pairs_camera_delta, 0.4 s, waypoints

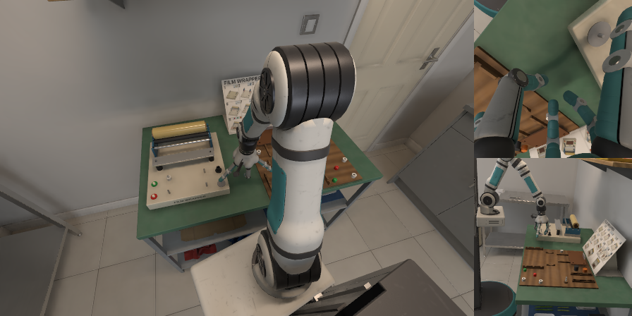R 32 50 876, -3 55 83, -22 -82 53, 34, tips 0 -25 146, 111 -36 131, 15 21 146, -14 21 146, -113 -37 129. Base. Camera 819, 0 -64 -77

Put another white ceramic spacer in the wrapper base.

position x=+145 y=-7 z=+6 rotation rx=-1.6 ry=+0.3 rz=-0.5 grip=+1 thumb thumb_x=+0 thumb_y=+1 thumb_z=+0 index index_x=+3 index_y=-1 index_z=-3 middle middle_x=+0 middle_y=+0 middle_z=+0 ring ring_x=+0 ring_y=+0 ring_z=+0 little little_x=+0 little_y=+0 little_z=+0 | base forward=+0 left=+0 turn_left=+0.0
